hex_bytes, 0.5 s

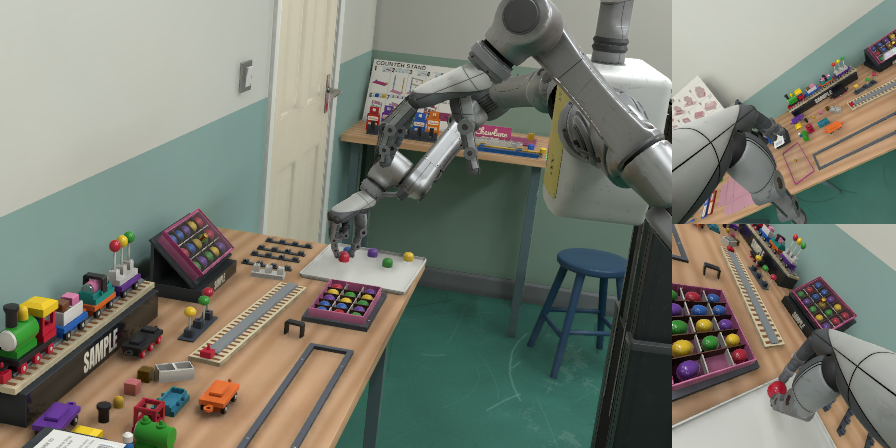R 82 726 2226, 0 100 0, -93 0 -35, 9, tips 16 33 134, 16 68 136, 7 48 70, -11 45 62. L 159 296 1355, 0 100 0, 99 0 -14, 104, tips 9 10 133, 25 -112 135, 6 -113 135, -11 -113 131. Base. Camera 802, 2 28 96, 100 -8 0

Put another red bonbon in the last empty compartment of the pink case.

C9588F8DF8007F35E0FFF8008008008008008008008008008008008007FB7FE803800800800000800800800800800800800800800800800800800800800
